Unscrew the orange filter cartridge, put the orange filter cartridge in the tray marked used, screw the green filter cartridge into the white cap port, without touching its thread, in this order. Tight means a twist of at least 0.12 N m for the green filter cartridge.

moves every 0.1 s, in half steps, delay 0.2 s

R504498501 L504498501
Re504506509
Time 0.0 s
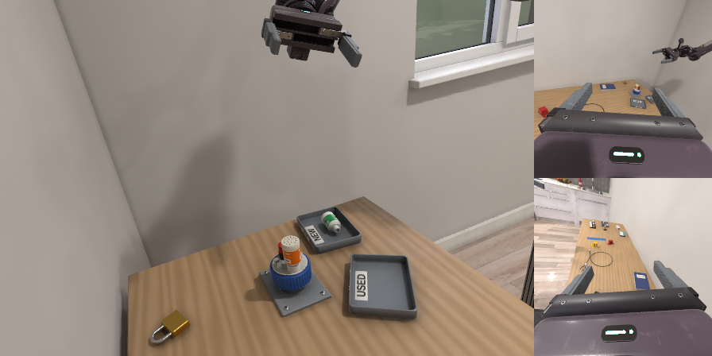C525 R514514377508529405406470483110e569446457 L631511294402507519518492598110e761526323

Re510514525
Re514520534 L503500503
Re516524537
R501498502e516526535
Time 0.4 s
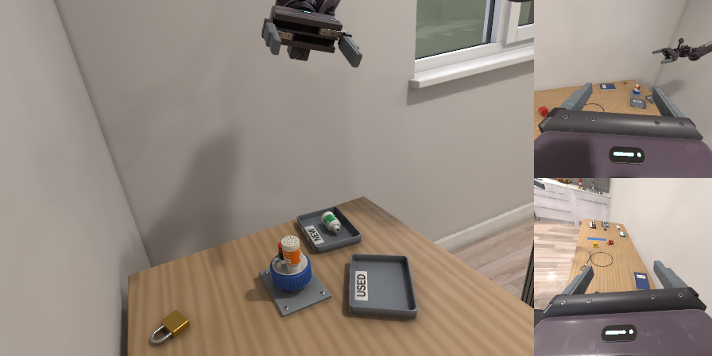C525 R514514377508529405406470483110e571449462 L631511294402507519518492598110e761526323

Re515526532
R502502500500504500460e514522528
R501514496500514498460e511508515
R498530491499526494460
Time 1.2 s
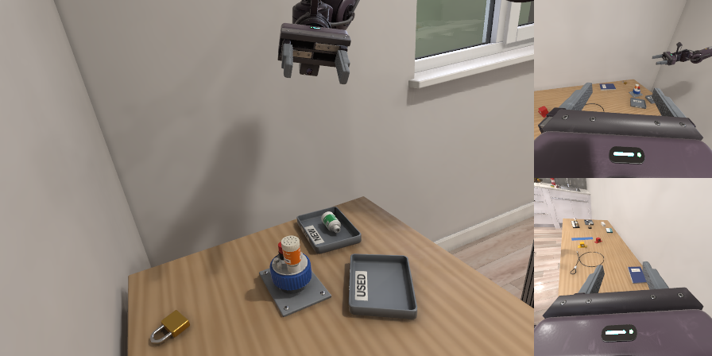C525 R512523374484529406403477509070e576454470 L631511294402507519518492598110e761526323

R492558490501546488500
R492558490501546488500
R492556490501548488500
R492556490501548488500
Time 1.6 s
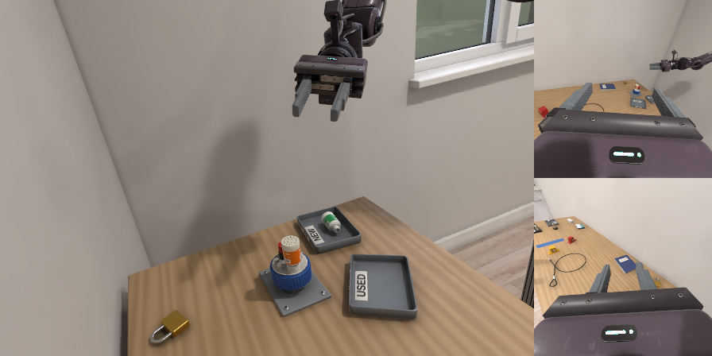C525 R510537371456533417410486542046e571457469 L631511294402507519518492598110e761526323

R494558492501546488500
R494558492501546488500
R496558493501548488500
R496558493501548488500
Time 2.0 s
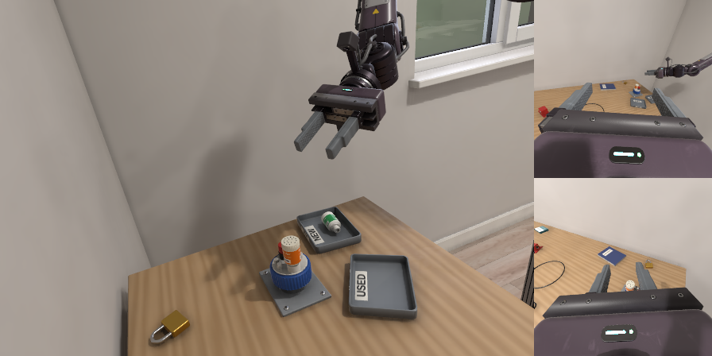C525 R508550369433539437430493571046e560468466 L631511294402507519518492598110e761526323

R495558495501548488500
R499556496500544490500
R500542498502534492500
R502530499501524494500
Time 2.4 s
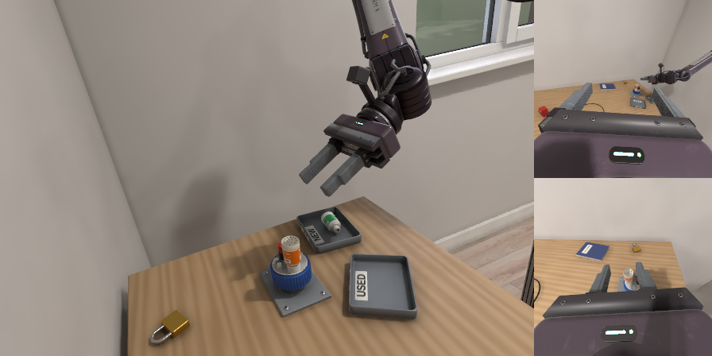C525 R507563367419546463458498591046e548482457 L631511294402508519518492598110e761526323

R502524500501520494500e487542485
R504526501499520494500e486546480
R505526497499518494500e480544464
R507528498501514494500e474536448 L502498500
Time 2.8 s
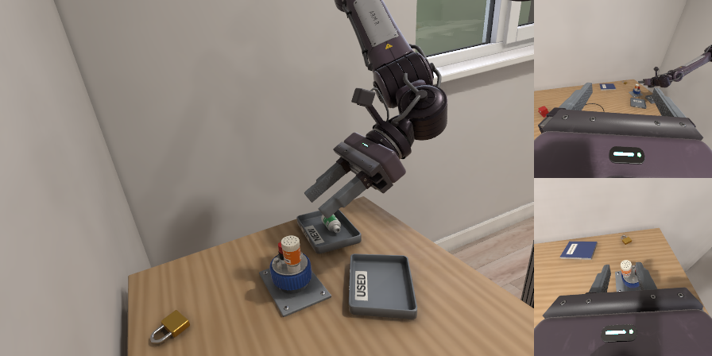C525 R507569366416549478474500597046e545492453 L631511294402507519518492598110e761526323

R500514502500512498500e471518433
R496512507500512498500e470506421
R496512509501512496500e473500415
R496510507501512496500e480504421
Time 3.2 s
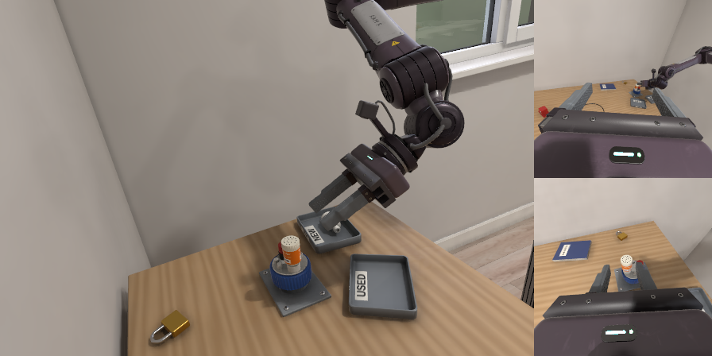C525 R508573365416551485483500599046e539496440 L631511294402507519518492598110e761526323

R497512505503514497500e484516432
R511524498501512494500e489508425
R522532495500508492500e494478414
R500508500500510498500e497450413
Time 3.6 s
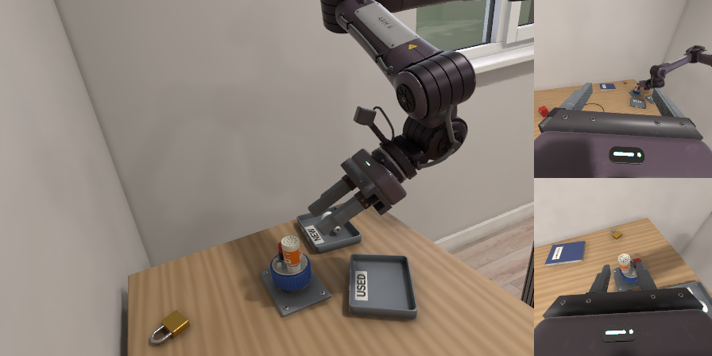C525 R509578364417555493492501600046e535498425 L631511294402508519518492598110e761526323

R487492511501510502500e500454440
R491490510e501478478
R500498508
hold
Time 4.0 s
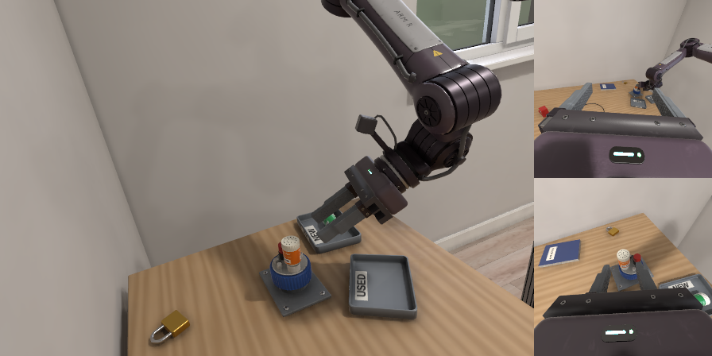C525 R507577365416554497496500600046e535490414 L631511293402507519518492598110e761526323

hold
hold
hold
R504498501
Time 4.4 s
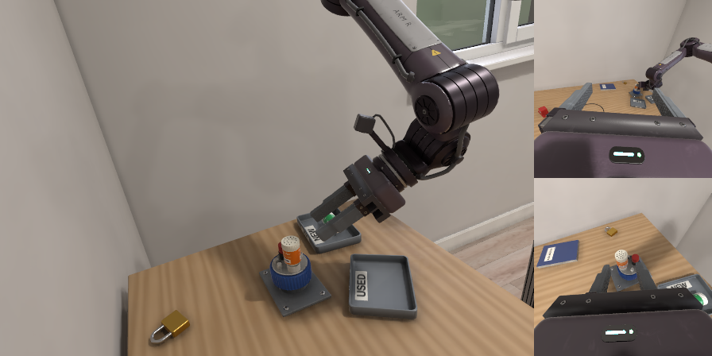C525 R507578365416554497496500600046e535490414 L631511294402507519518492598110e761526323

hold
R504498501
hold
hold
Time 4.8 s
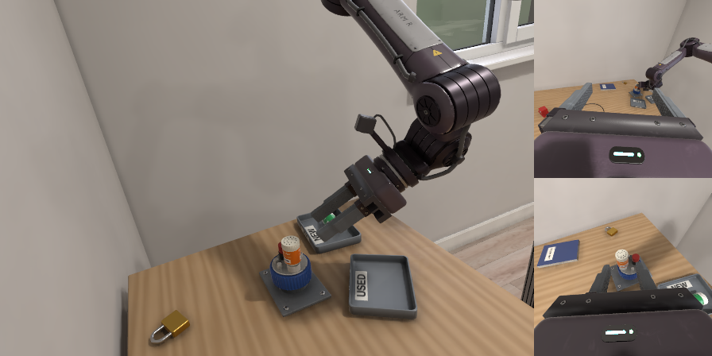C525 R507578365416554497496500600046e535490413 L631511294402507519518492598110e761526323

R485508501
R467518498e499514529
R457524498e499520537
R457526500e500516533
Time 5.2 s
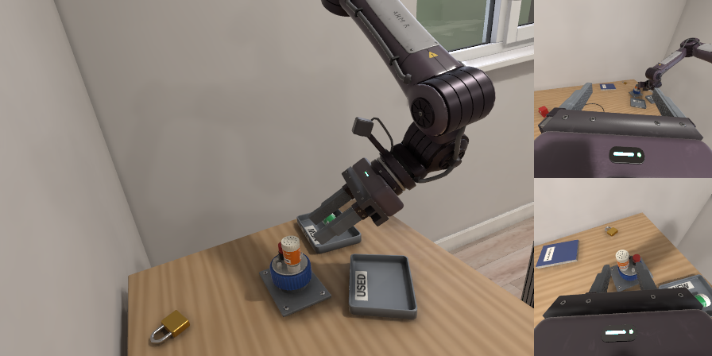C525 R504580364416554497496500600046e535491416 L631511294402507519518492598110e761526323

R461524499e500514527
R467518500e501510521
R480512499e501508513
R492506500e501506506
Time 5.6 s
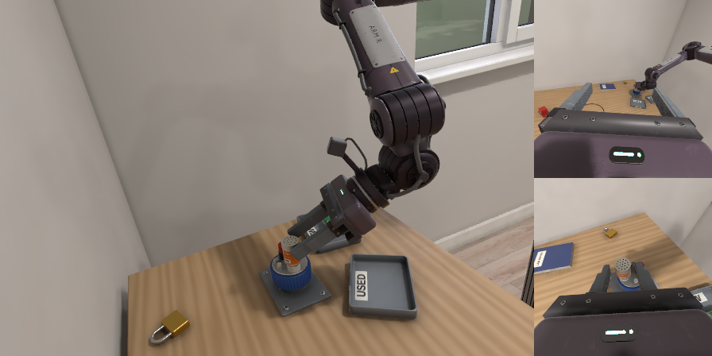C525 R494585364416554497497500600046e535494422 L631511294402508519518492598110e761526323

R498502501
hold
hold
hold
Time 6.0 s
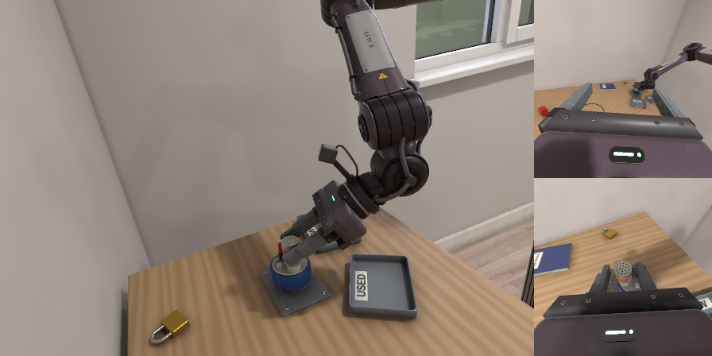C525 R493586364416554497496500600046e535495424 L631511294402507519518492598110e761526323

hold
hold
R501498504
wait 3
R502496500500500500460
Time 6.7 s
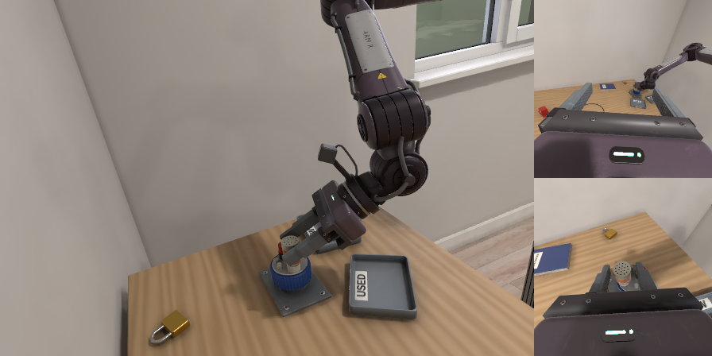C525 R493587364416555497496500600046e535495424 L631511294402507519518492598110e761526323

R502496500500500500460
R502498500500500500460
hold
R501498502
R501498502500500500464
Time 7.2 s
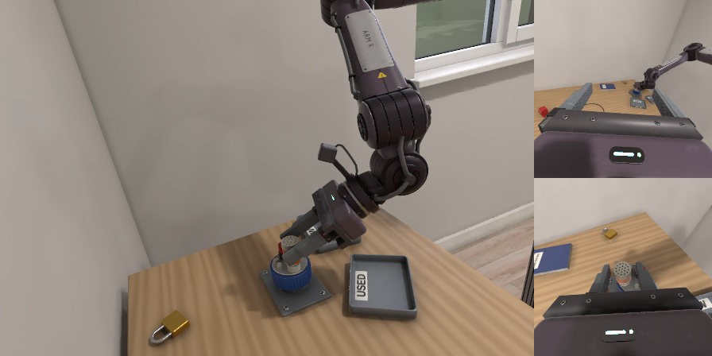C525 R493586364416555497496500600043e535495424 L631511294402507519518492598110e761526323

hold
hold
R501498502500492500500
R502500500500482500500e509500558
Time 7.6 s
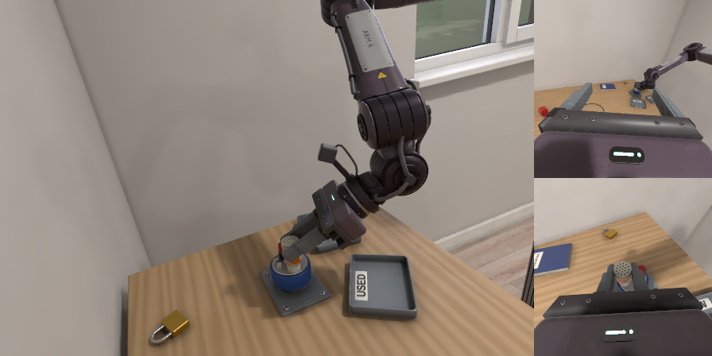C525 R493586364416555496495500600029e535495424 L631511294402507519518492598110e761526323

R502500500500474500500
R502500500500470500500
R502500500500470498500
R502500500500472498500
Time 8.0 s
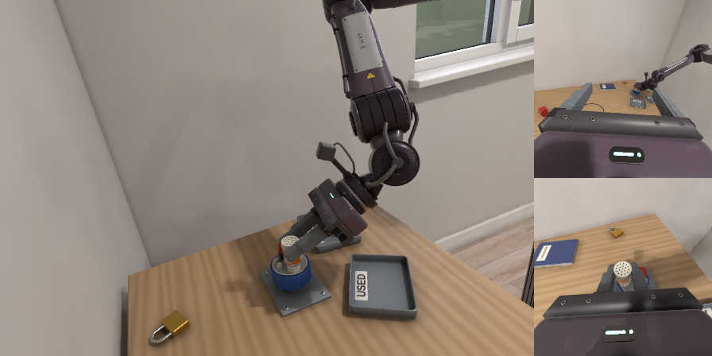C525 R493586364418554483480500598029e539496440 L631511294402507519518492598110e761526323

R502500500500474500500e513504538
R502498500500478500500
R502498500500484500500
hold
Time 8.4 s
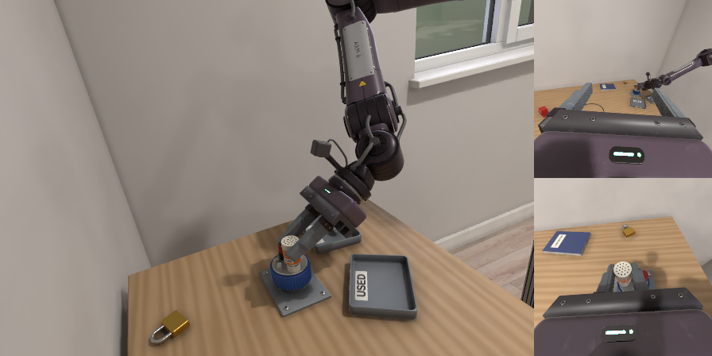C525 R493586363423554468462500592029e543498450 L631511294402507519518492598110e761526323

R501498502
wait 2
R501498502500500500510
R501498502500500500507
hold
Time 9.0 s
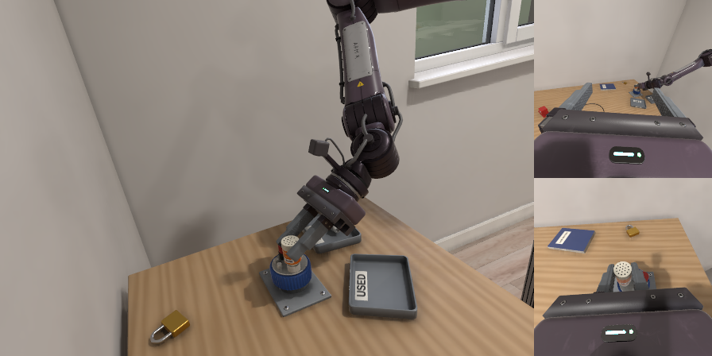C525 R493586363424554465459500591029e544498451 L631511294402507519518492598110e761526323

hold
hold
hold
R506498499
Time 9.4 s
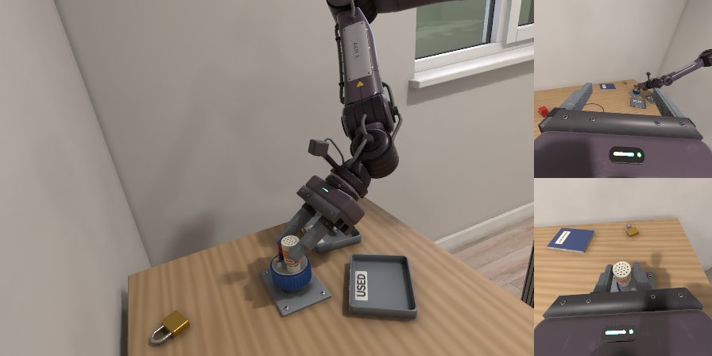C525 R493586363424555465459500591036e544498451 L631511294402507519518492598110e761526323

R514498495
R506498491
R482498487
R464496479
R456498477
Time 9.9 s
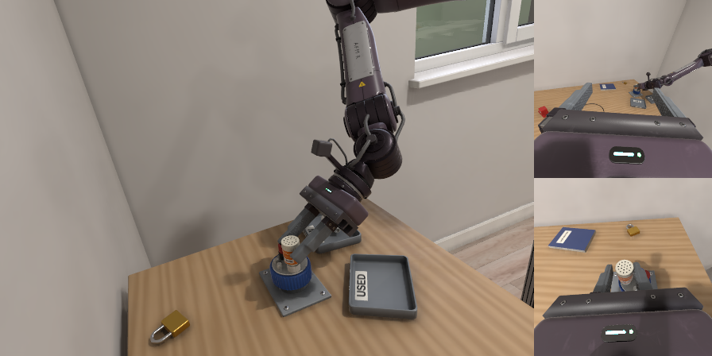C525 R493587362424555466459500591036e543498449 L631511294402507519518492598110e761526323

R466498488
R480498507
R501496523e504494509 L503498503e499500498
R526496527e505490514 Le497502497
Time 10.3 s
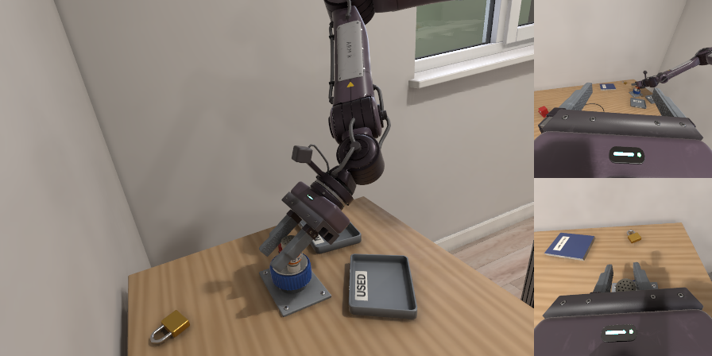C525 R485587359424555465458500591036e541498446 L630511293402508519518492598110e761526323

R544498529
R546498530
R537500517 L503498503
R525502500
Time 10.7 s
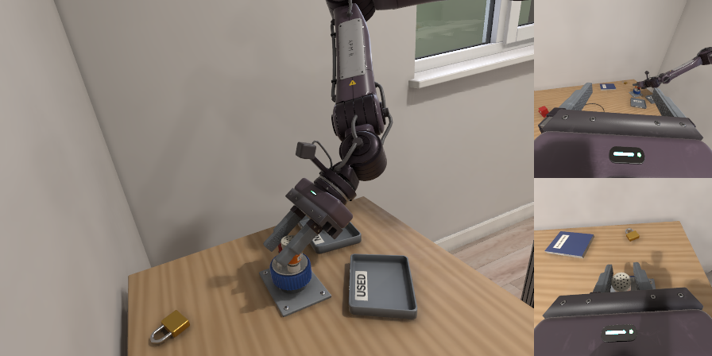C525 R491586363424555465458500591037e543496450 L631511294402507519518492598110e761526323

R506500485
R481498477
R463498476
R458498477 L502500500
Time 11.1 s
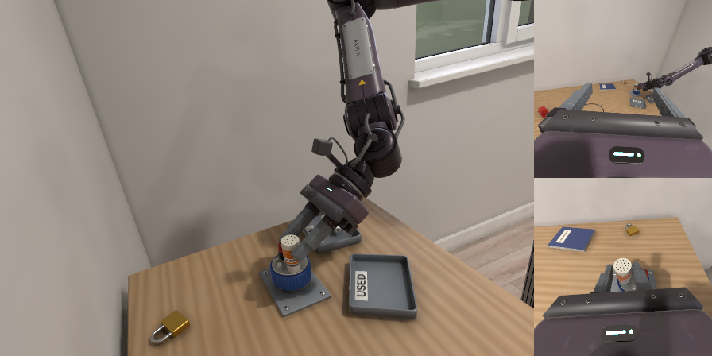C525 R493586362424554466459500591036e542496448 L631511294402507519518492598110e761526323

R466498488
R480498507
R503498523
R526496527
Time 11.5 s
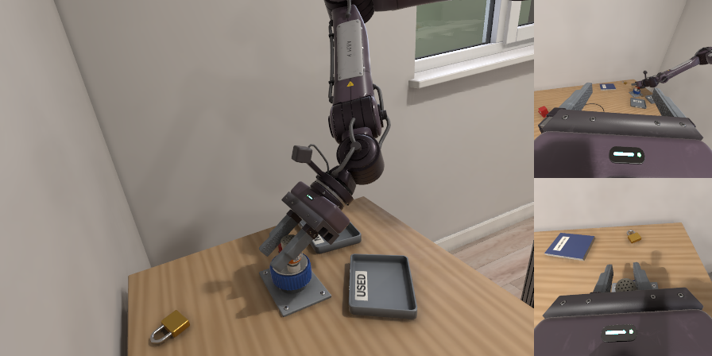C525 R485587359424555465459500591036e541497445 L630512294402508519518492598110e761526323

R540496528
R547498528 L505498503
R539500518
R525500498
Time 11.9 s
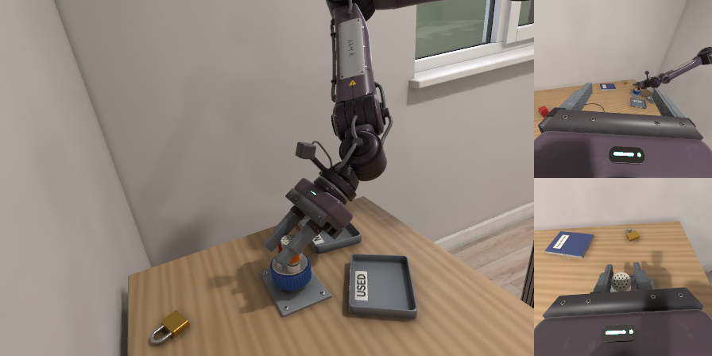C525 R491586363424555465458500591036e543496450 L631511294402507519518492598110e761526323

R504500484
R479498476
R462498478
R460498478 L502498500
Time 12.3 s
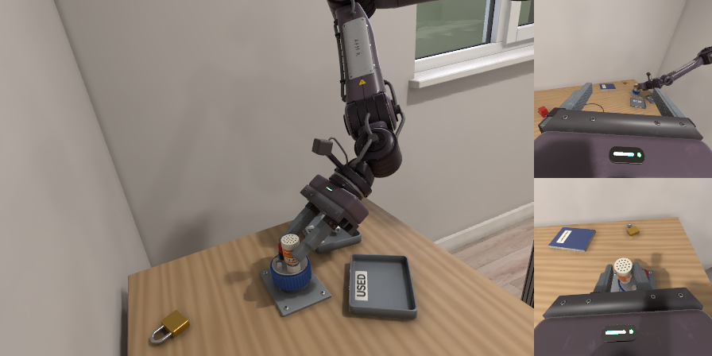C525 R493586362424554466459500591036e542496448 L631511294402507519518492598110e761526323

R467498490
R480496507
R501498523
R526498527
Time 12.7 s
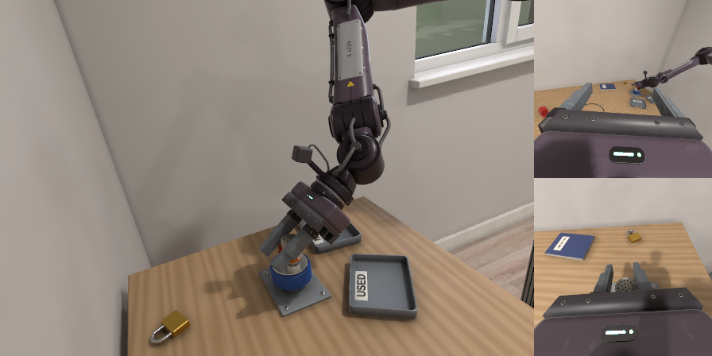C525 R485587359424555465459500591036e541497446 L630511294402508519518492598110e761526323

R542498529
R547498528
R537500517 L503498503
R525500498
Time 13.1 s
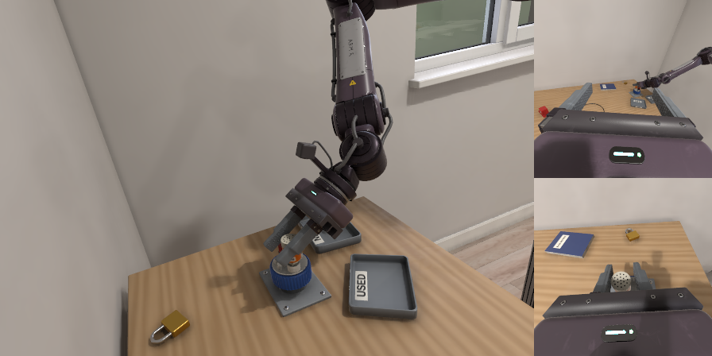C525 R492586363424554465459500591036e543495450 L631511294402507519518492598110e761526323

R504500483
R479498476 L502500500
R462498478
R458498477
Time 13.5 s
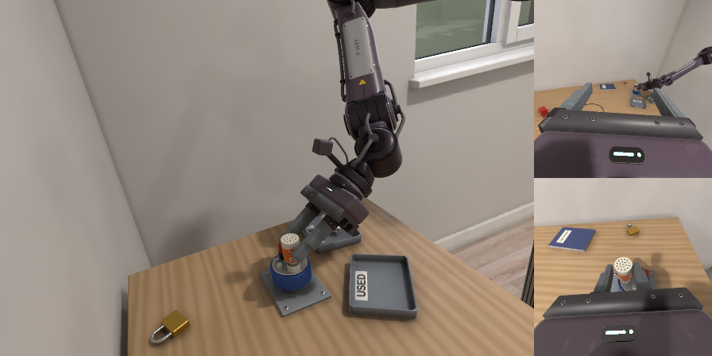C525 R493586362423554466459500591036e542496448 L631511294402507519518492598110e761526323

R466498488
R480496507
R503496523
R526496527
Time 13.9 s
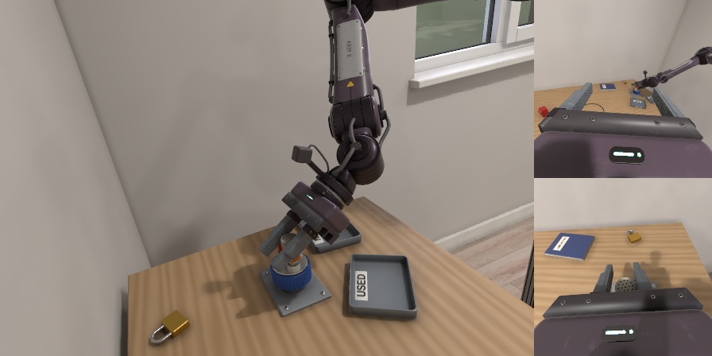C525 R485587359424555465459500591036e541497445 L630511294402508519518492598110e761526323

R540498528
R545500527
R534500521 L503498503
R515500506
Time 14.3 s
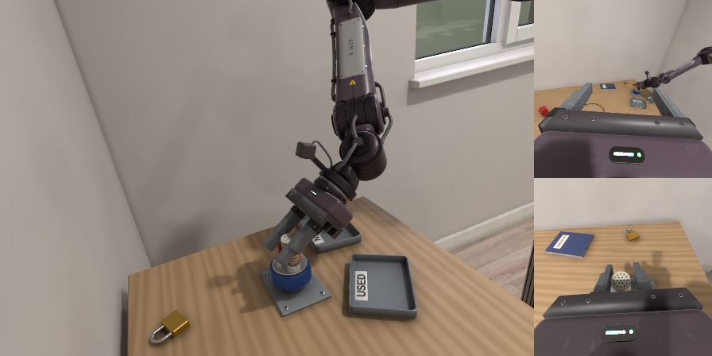C525 R491586363424554465458500591036e543495449 L631511294402507519518492598110e761526323

R501500496
hold
hold
L503500503
